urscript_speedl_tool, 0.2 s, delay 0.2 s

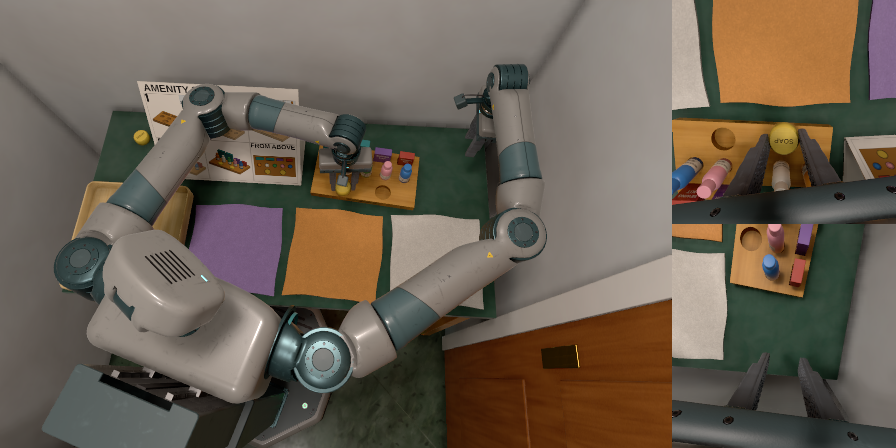R 368 994 590, 0 100 1, 11 -1 99, 44. L 22 1067 501, -2 100 -1, -100 -2 -4, 44. Base. Camera 1161, 0 94 34, 100 0 0

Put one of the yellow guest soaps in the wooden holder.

speedl(in_tool([0.000, 0.000, 0.000, 0.00, 0.00, 0.00]), a=5) # right
rq_move(167) # right
speedl(in_tool([-0.015, -0.148, 0.032, 0.00, 0.00, 0.00]), a=5) # left
rq_move(171) # left
set_base([0.000, 0.000, 0.00])
